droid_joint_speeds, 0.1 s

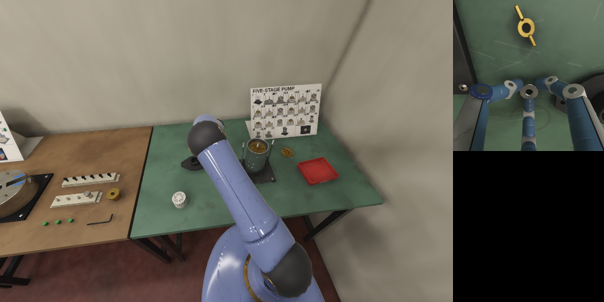R joints -32 57 -33 85 38 49 -74, 586 100 874, 1 0 -100, 50 86 0, 21, tips 0 -17 145, 16 9 146, -16 10 146. Torso joints 595. Base. Head -9 49. Camera 17 139 1617, 65 -10 -75, -15 -99 0

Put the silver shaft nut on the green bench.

[0.00, 0.00, 0.00, 0.00, 0.00, 0.00, 0.00, 0.82, 0.000, -0.016, 0.003, 0.000, 0.000, 0.000, 0.000, 0.000, 0.000, 0.000, 0.000, 0.000, 0.00, 0.00, 0.00]
